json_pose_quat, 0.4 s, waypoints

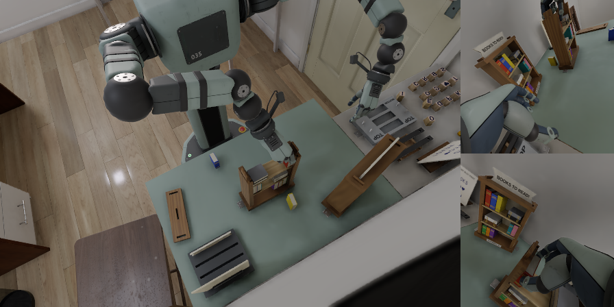R 496 58 218, 0 31 -95, 100 2 1, 24, tips 13 13 105, 12 62 105, 5 38 52, -9 36 47. L 439 361 142, -17 -25 -95, -82 58 -1, 38, tips 13 -5 105, 13 -73 105, 5 -37 62, -8 -34 55. Base. Camera 747 -186 891, -44 14 -89, 46 88 -9
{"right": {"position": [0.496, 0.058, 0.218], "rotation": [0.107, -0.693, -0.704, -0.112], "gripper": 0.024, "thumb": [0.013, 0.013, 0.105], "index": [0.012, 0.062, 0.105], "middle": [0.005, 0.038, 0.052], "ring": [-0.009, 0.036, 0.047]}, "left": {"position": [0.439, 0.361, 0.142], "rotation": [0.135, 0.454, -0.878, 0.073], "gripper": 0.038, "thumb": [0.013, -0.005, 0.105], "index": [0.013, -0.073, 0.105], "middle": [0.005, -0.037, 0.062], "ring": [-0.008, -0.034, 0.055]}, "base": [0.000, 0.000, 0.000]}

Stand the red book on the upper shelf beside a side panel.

{"right": {"rotation": [0.110, -0.696, -0.701, -0.114], "gripper": 0.032, "thumb": [0.013, 0.007, 0.105], "index": [0.012, 0.069, 0.105], "middle": [0.005, 0.037, 0.053], "ring": [-0.009, 0.035, 0.048]}, "left": {"rotation": [0.135, 0.457, -0.876, 0.073], "index": [0.013, -0.074, 0.105]}}
